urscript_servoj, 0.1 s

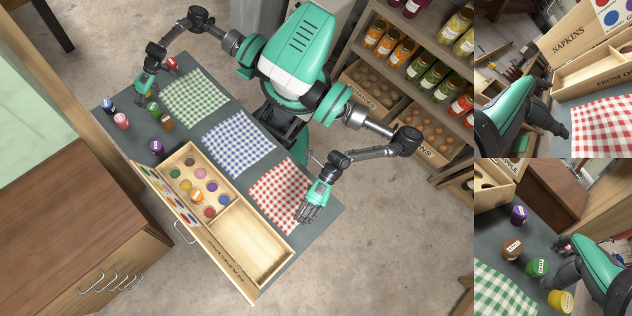R joints 102 96 -63 111 86 -73 19, 506 -447 121, 1 0 -100, 100 -5 1, 70, tips 15 4 125, 23 89 126, 6 89 125, -10 40 66, -21 39 59. L joints 70 99 -32 133 67 -60 51, 522 328 155, 35 2 -94, -94 -7 -35, 96, tips 15 12 123, 21 -106 124, 4 -106 125, -13 -107 122, -28 -104 102. Torso joints 113. Base. Camera 902 237 1264, -33 -18 -93, -59 81 5
servoj([1.7774, 1.6816, -1.1042, 1.9351, 1.5076, -1.2761, 0.3241]) # right
rq_move(69) # right
set_thumb([0.015, 0.004, 0.125]) # right
set_index([0.023, 0.089, 0.126]) # right
set_middle([0.006, 0.089, 0.125]) # right
set_ring([-0.010, 0.040, 0.066]) # right
set_little([-0.021, 0.039, 0.059]) # right
servoj([1.2242, 1.7281, -0.5523, 2.3271, 1.1704, -1.0466, 0.8953]) # left
rq_move(0) # left
set_thumb([0.015, 0.012, 0.123]) # left
set_index([0.021, -0.106, 0.124]) # left
set_middle([0.004, -0.106, 0.125]) # left
set_ring([-0.013, -0.107, 0.122]) # left
set_little([-0.028, -0.104, 0.102]) # left
set_torso([0.113])
set_base([0.000, 0.000, 0.0000])

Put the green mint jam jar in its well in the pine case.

servoj([1.7719, 1.7161, -1.1956, 1.9569, 1.5055, -1.1674, 0.2970]) # right
set_little([-0.021, 0.039, 0.060]) # right
servoj([1.2254, 1.7299, -0.5519, 2.3275, 1.1720, -1.0461, 0.8951]) # left
set_base([0.000, 0.000, 0.0002])
